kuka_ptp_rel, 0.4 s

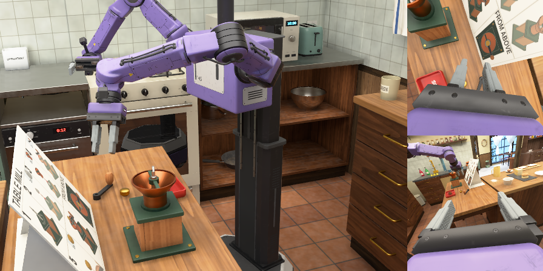R joints 151 27 -38 105 113 -118 74, 467 -368 242, 48 87 -7, 88 -48 1, 94. L joints 123 29 49 83 62 89 71, 646 273 174, 35 42 -84, 76 -65 -1, 35. Torso joints 766. Base. Camera 1027 1376 650, -50 -79 -36, -84 54 -2

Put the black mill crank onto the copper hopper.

R: PTP_REL {A1 0.05, A2 0.01, A3 -0.06, A4 0.05, A5 -0.01, A6 -0.04, A7 -0.02}
L: PTP_REL {A1 -8.35, A2 -4.95, A3 1.43, A4 -2.38, A5 -2.05, A6 -5.96, A7 4.29}
